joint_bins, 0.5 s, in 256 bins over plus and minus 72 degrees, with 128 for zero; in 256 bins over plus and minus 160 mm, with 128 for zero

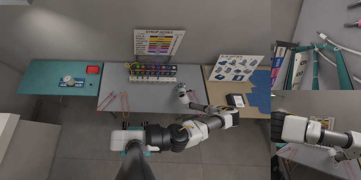R joints 60 72 -122 96 -25 -41 -46, 552 -497 13, 73 -22 -64, -61 19 -77, 10, tips 0 -10 198, 10 4 199, -13 4 199. Torso joints 518. Base. Head 0 68. Camera 30 -11 1168, 37 1 -93, 0 -100 -1

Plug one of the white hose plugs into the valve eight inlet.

134 132 126 134 132 128 124 0 128 128 128 127 127 128 129 127 128 130 128 128 128 128 128
